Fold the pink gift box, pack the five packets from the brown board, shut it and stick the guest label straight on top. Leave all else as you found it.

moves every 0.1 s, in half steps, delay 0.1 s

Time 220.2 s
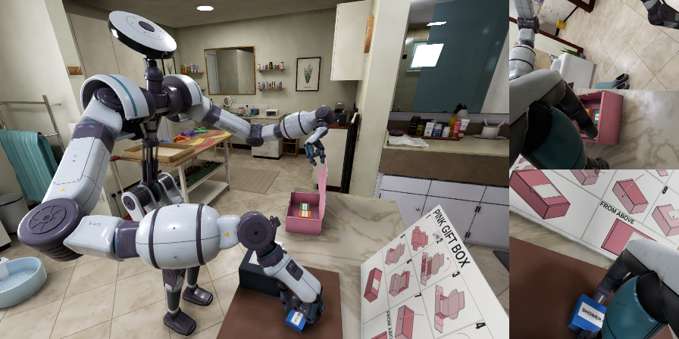C522 R521640347500600500581500442021t521529653i523588654m509554585e384579358 L577603518523588458587500549017t521468653i523416655m509446593e499587601

R503410501m500500496
R504380509500498500500
R502392530501496502500m500501497
R509422562501494502500e520480494
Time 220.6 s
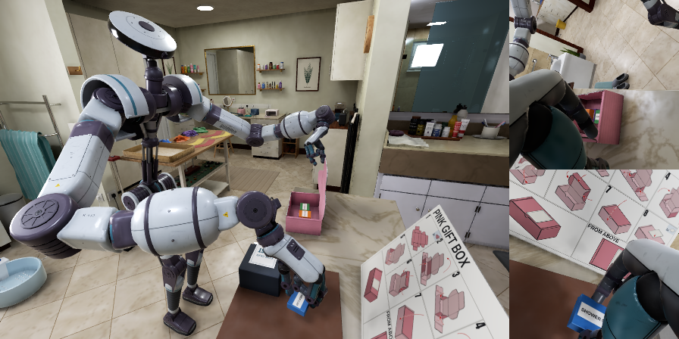C522 R521621349500600500582500443021t521530653i523588654m509554581e385574355 L577603518523588458587500549017t521468653i523416655m509446593e499587600

R516454594501492502500e528496502
R521482615498490501500i503476494m500501499e535512512
R521494619498490501500e537520518
R520498620500490500500e541522520
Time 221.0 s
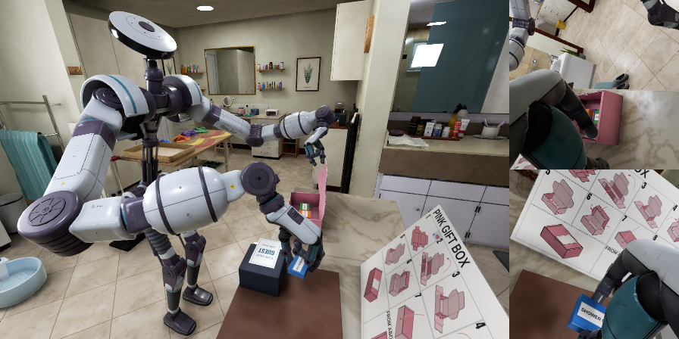C522 R524615367500600499585500447022t521530653i523588654m509555579e389574356 L577603518523588458587500549017t521468653i523416655m509446593e499587601

R518500618501490502500e543524524
R517502620501490502500e547526526
R518500618501490502500e550524531
R520500617500490500500e552524532
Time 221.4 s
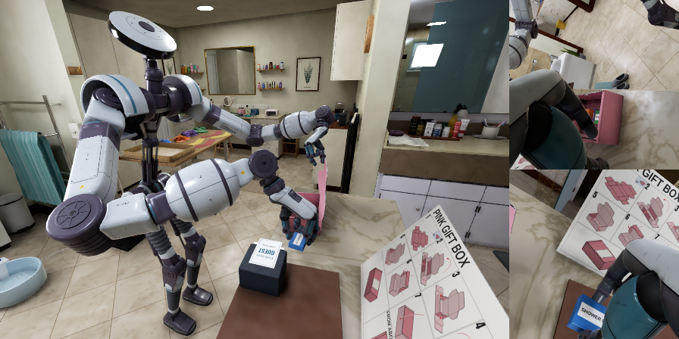C522 R528615393500600500588500453022t521530653i522588654m509556579e400580362 L577603518523588458587500549017t521468653i523416655m509446593e499587601

R521502619500490500500e557524536
R524500619500490500500e562524540
R527500617501490502500e567522544
R533498615501490502500e570520549
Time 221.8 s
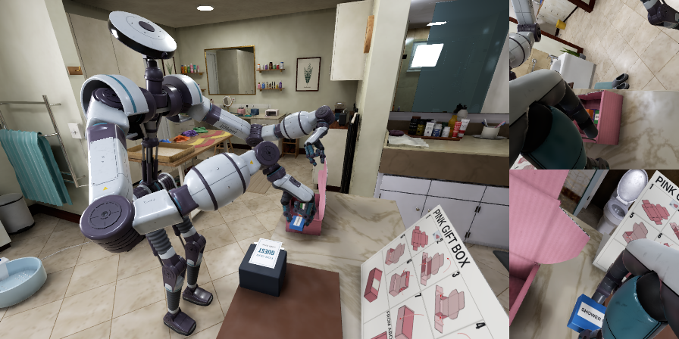C522 R532615414500600499591500459022t521530653i522588654m509556579e409583368 L577603518523588458587500549017t521468653i523416655m509446593e499587601

R535502614501490502500e570518552
R538502615500490500500e570516556
R539498614501490497500t503523494i503477494e570512559
R539498614502490499500e570512563
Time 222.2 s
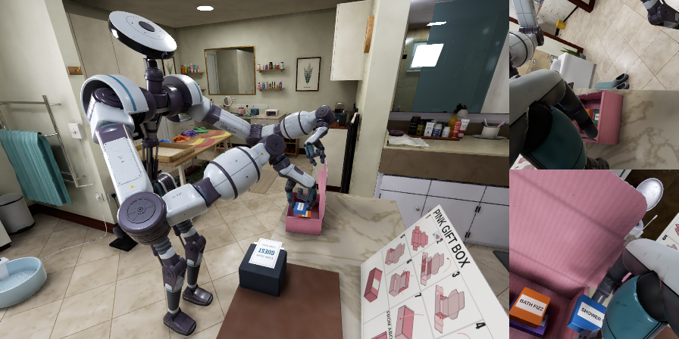C522 R541615440500600500594500466022t522530653i522588654m509556579e427587381 L577603518524588458587500549017t521468653i523416655m509446593e499587601

R538502612500490500500e570510566
R539500614500490500500e569506569
R539504609499492498500e564504568
R531526591500492500500
